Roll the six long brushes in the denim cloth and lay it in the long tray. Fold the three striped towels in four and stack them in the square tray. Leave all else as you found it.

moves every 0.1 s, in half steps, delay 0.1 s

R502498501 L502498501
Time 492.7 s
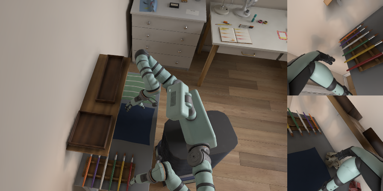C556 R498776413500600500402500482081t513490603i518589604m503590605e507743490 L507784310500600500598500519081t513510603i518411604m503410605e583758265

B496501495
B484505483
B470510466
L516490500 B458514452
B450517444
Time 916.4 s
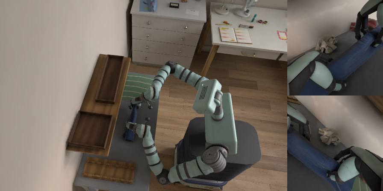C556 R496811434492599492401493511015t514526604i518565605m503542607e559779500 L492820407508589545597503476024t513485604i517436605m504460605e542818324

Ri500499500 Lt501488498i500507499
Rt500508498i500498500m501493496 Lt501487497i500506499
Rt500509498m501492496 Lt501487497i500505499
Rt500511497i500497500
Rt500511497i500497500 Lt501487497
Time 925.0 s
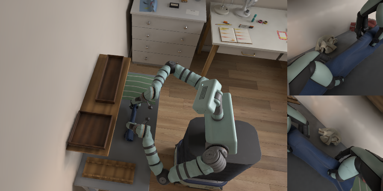C556 R496810434492599492401493511007t513531604i518557604m500544608e559779500 L492820407508589544597503476009t513476604i517450603m501459607e542818324

R503492499490500501500 L503480495489500503500
R504492500488502500500 L504480497488500500500
R504494500488502500500 L502480497488498500500
R503492499487500502500 L503480495489498503500
R503492499487500502500 L503480495489500503500
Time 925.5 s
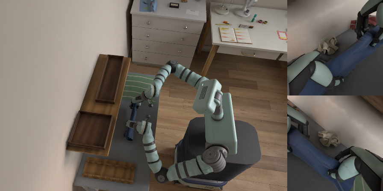C556 R496809433490598482401492512007t513531604i518557604m500544608e561780502 L493816406507593535597502476009t513476604i517450603m501459607e539813325

R504492500490500501500 L505480496488500500500
R503492499490500501500 L504478497488500500500
R503492499487502502500 L502478497489498503500
R504494500487502502500 L502480497489498503500
R504492500490500501500 L504480497488500500500
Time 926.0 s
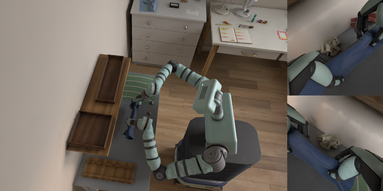C556 R497808433488595470401492514007t513531604i518557604m500544608e565782506 L493811404505597524597501476009t513475604i517450603m501459607e536805327

R503492499490500501500 L504480497490500501500
R503494499490500501500 L504482497492500502500
L504488497495500502500
hold
hold
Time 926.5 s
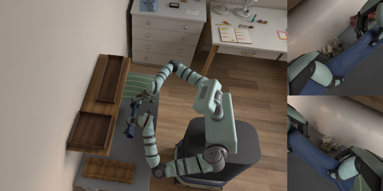C556 R497807433488592464401492513007t514531604i518557604m500544608e566783507 L493808404504598517597500475008t513475604i517450603m501459607e534801328

R505484498 L504484497
R508470498 L506470497
R510454499499500502500 L511452497501498503500
R510442499501500503500 L513442498
R511438497 L513436498
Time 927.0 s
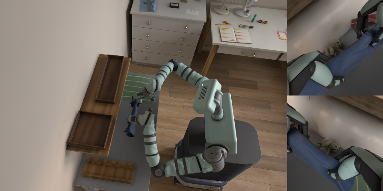C556 R498800433487592464401491513007t514531604i518557604m500544608e566780507 L494802404503598517597501476008t513475604i517450603m501459607e533797328

R511436497 L511434497501498503500e492462510
R510436499499500502500 L511434497e494462510
R510436499 L511434497e493458508
R507434499501500503500 L508434498501498503500e493458508
R503434499 L504434497
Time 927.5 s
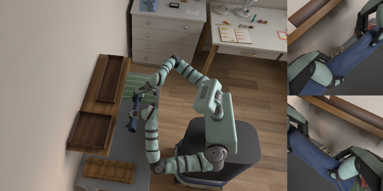C556 R500782432485592464401489513007t514531604i518557604m500544608e566769506 L497783404501598518597503477008t513475604i517450603m501459607e531783330

R503434499501500503500 L504434497501500503500
R504434497 L504434497
R503434499501500503500 L504434497501498503500
R503436499 L504434497
R503436499501500503500 L504434497500498504500e504464518
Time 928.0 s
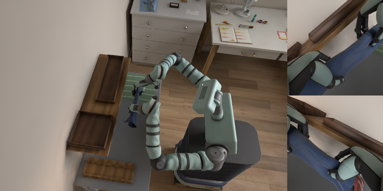C556 R500766432484592464402487512007t514531604i518557604m500544608e565762504 L497768403500598518597504477008t513475604i517450603m501459607e531772332

R503436499 L504434497
R503436499499498502500 L504436497501498503500
R503436499 L504436497501498503500
R500434500501500503500 L501434498501498503500
R496434500 L498434499501498503500
